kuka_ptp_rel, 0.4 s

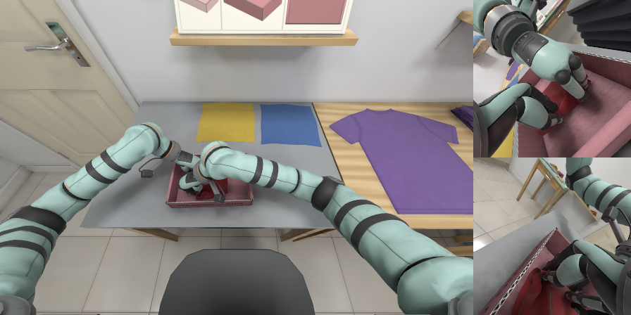R joints 59 12 -56 102 78 -86 18, 364 138 788, 0 0 -100, 0 100 0, 0, tips 12 32 104, 18 39 105, 4 40 105. L joints 39 49 -31 112 107 -89 -15, 429 140 787, 0 0 -100, 0 100 0, 0, tips 13 -30 105, 18 -43 106, 4 -41 105. Torso joints 178. Base. Head 0 45. Camera 181 2 1281, 54 0 -84, 0 -100 0

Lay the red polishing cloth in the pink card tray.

R: PTP_REL {A1 0.49, A2 -0.35, A3 -0.59, A4 -0.81, A5 -0.31, A6 0.87, A7 -0.12}
L: PTP_REL {A1 -0.37, A2 0.18, A3 0.19, A4 -0.14, A5 0.08, A6 0.11, A7 -0.55}
